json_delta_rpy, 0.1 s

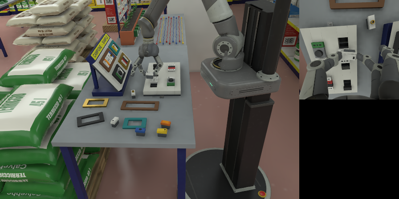R 397 -258 104, 4 8 -100, 93 -36 1, 39, tips 0 -32 175, 30 96 176, 0 30 178, -30 108 170. Base. Camera 567 1040 773, -10 -83 -55, -98 16 -7

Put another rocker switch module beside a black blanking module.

{"arm": {"position": {"x": -9.5, "y": -24.8, "z": -0.3}, "rotation": {"roll": 0.2, "pitch": -0.2, "yaw": 1.1}, "grip": 0.16}}
